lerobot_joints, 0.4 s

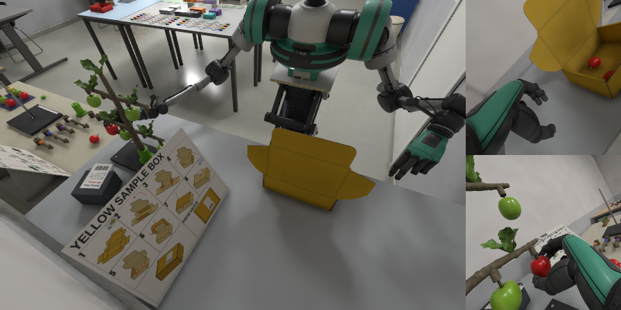R joints 23 35 9 59 50 13 43, 640 -603 920, 98 9 -18, 16 -89 43, 38, tips 16 23 124, 24 76 126, 6 75 125, -10 40 66, -22 39 59. L joints -2 31 38 118 65 -83 -31, 424 415 928, 20 -8 -98, -91 37 -21, 47, tips 15 -16 124, 24 -78 125, 6 -78 125, -9 -40 66, -21 -39 60. Torso joints 252. Base. Camera 1004 174 1497, -57 -34 -75, -45 89 -6
{"right_j1.pos": 23.3, "right_j2.pos": 34.7, "right_j3.pos": 8.7, "right_j4.pos": 59.1, "right_j5.pos": 49.6, "right_j6.pos": 12.5, "right_j7.pos": 43.2, "right_grip.pos": 39, "right_thumb_x.pos": 15.5, "right_thumb_y.pos": 23.0, "right_thumb_z.pos": 124.4, "right_index_x.pos": 23.8, "right_index_y.pos": 76.3, "right_index_z.pos": 125.6, "right_middle_x.pos": 6.3, "right_middle_y.pos": 74.9, "right_middle_z.pos": 125.4, "right_ring_x.pos": -10.0, "right_ring_y.pos": 40.0, "right_ring_z.pos": 65.6, "right_little_x.pos": -21.5, "right_little_y.pos": 39.2, "right_little_z.pos": 59.3, "left_j1.pos": -2.4, "left_j2.pos": 31.3, "left_j3.pos": 38.1, "left_j4.pos": 117.8, "left_j5.pos": 65.3, "left_j6.pos": -82.8, "left_j7.pos": -30.7, "left_grip.pos": 49, "left_thumb_x.pos": 15.5, "left_thumb_y.pos": -15.8, "left_thumb_z.pos": 124.2, "left_index_x.pos": 24.1, "left_index_y.pos": -77.9, "left_index_z.pos": 125.3, "left_middle_x.pos": 6.1, "left_middle_y.pos": -78.0, "left_middle_z.pos": 125.0, "left_ring_x.pos": -9.4, "left_ring_y.pos": -39.9, "left_ring_z.pos": 65.6, "left_little_x.pos": -21.1, "left_little_y.pos": -39.2, "left_little_z.pos": 59.7, "t1.pos": 252.3, "forward.pos": 0.0, "left.pos": 0.0, "turn_left.pos": 0.0}

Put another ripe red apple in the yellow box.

{"right_j1.pos": 23.4, "right_j2.pos": 34.7, "right_j3.pos": 8.6, "right_j4.pos": 59.1, "right_j5.pos": 49.6, "right_j6.pos": 12.6, "right_j7.pos": 43.3, "right_grip.pos": 21, "right_thumb_x.pos": 19.7, "right_thumb_y.pos": 66.0, "right_thumb_z.pos": 105.2, "right_index_x.pos": 20.9, "right_index_y.pos": 51.4, "right_index_z.pos": 118.5, "right_middle_x.pos": 5.1, "right_middle_y.pos": 51.1, "right_middle_z.pos": 116.2, "right_ring_x.pos": -9.9, "right_ring_y.pos": 40.0, "right_ring_z.pos": 61.3, "right_little_x.pos": -20.0, "right_little_y.pos": 39.3, "right_little_z.pos": 54.5, "left_j1.pos": -2.3, "left_j2.pos": 31.3, "left_j3.pos": 38.1, "left_j4.pos": 117.8, "left_j5.pos": 65.2, "left_j6.pos": -82.8, "left_j7.pos": -30.6, "left_grip.pos": 49, "left_thumb_x.pos": 15.4, "left_thumb_y.pos": -16.0, "left_thumb_z.pos": 124.2, "left_index_x.pos": 23.9, "left_index_y.pos": -78.1, "left_index_z.pos": 125.3, "left_middle_x.pos": 6.1, "left_middle_y.pos": -78.1, "left_middle_z.pos": 125.0, "left_ring_x.pos": -9.5, "left_ring_y.pos": -39.8, "left_ring_z.pos": 65.6, "left_little_x.pos": -20.9, "left_little_y.pos": -38.5, "left_little_z.pos": 59.5, "t1.pos": 252.3, "forward.pos": 0.1, "left.pos": -0.2, "turn_left.pos": 0.0}
